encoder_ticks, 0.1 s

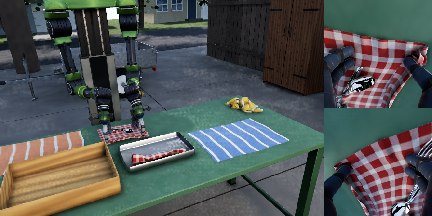R joints -20 8 93 -23 -68 -143, 553 -88 16, 0 1 -100, -97 24 0, 93, tips 0 -56 145, 12 54 146, -12 54 146. L joints -17 9 92 -15 -64 -156, 566 96 17, -1 0 -100, 100 9 -1, 83, tips 0 53 146, 12 -47 147, -12 -48 147. Torso joints 638. Base. Camera 1791 -231 673, -86 33 -39, 38 92 -5
1817,2133,3110,1787,1279,420,93,0,-56,145,12,54,146,-12,54,146,1851,2147,3096,1875,1314,277,83,0,53,146,12,-47,147,-12,-48,147,638,0,0,2048

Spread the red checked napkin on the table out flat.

1820,2136,3100,1785,1288,420,106,0,-59,145,12,61,146,-12,65,145,1854,2155,3083,1878,1314,274,92,0,58,145,12,-51,147,-12,-51,147,637,0,0,2048
